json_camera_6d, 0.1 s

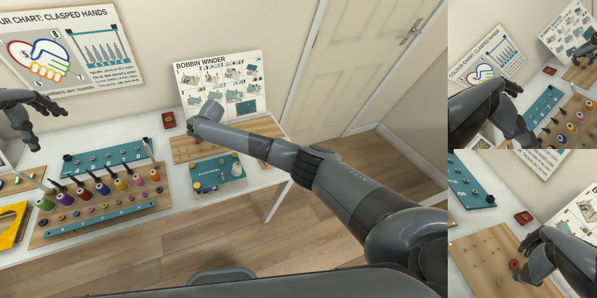R -118 -56 801, 0 62 78, -60 -63 49, 34, tips 16 22 124, 26 72 124, 6 72 124, -13 40 67. L -435 -52 449, -1 62 79, 9 78 -61, 96, tips 17 13 122, 29 -106 123, 6 -107 125, -18 -107 121. Base. Head -5 52. Camera 645, 0 -62 -79
{"right": {"position": [-0.118, -0.056, 0.801], "rotation": [-0.798, 0.471, -0.376, -0.603, -0.627, 0.494], "gripper": 0.034, "thumb": [0.016, 0.022, 0.124], "index": [0.026, 0.072, 0.124], "middle": [0.006, 0.072, 0.124], "ring": [-0.013, 0.040, 0.067]}, "left": {"position": [-0.435, -0.052, 0.449], "rotation": [0.996, -0.068, 0.063, 0.092, 0.784, -0.614], "gripper": 0.096, "thumb": [0.017, 0.013, 0.122], "index": [0.029, -0.106, 0.123], "middle": [0.006, -0.107, 0.125], "ring": [-0.018, -0.107, 0.121]}, "base": [0.000, 0.000, 0.000], "head": [-0.086, 0.906]}

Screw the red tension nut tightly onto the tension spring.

{"right": {"position": [-0.119, -0.049, 0.811], "rotation": [-0.862, 0.397, -0.315, -0.507, -0.679, 0.531], "gripper": 0.034, "thumb": [0.016, 0.022, 0.124], "index": [0.026, 0.073, 0.124], "middle": [0.006, 0.073, 0.124], "ring": [-0.013, 0.040, 0.066]}, "left": {"position": [-0.435, -0.052, 0.449], "rotation": [0.996, -0.068, 0.062, 0.092, 0.784, -0.614], "gripper": 0.096, "thumb": [0.017, 0.013, 0.122], "index": [0.029, -0.106, 0.123], "middle": [0.006, -0.107, 0.125], "ring": [-0.018, -0.107, 0.121]}, "base": [0.000, 0.000, 0.000], "head": [-0.088, 0.905]}
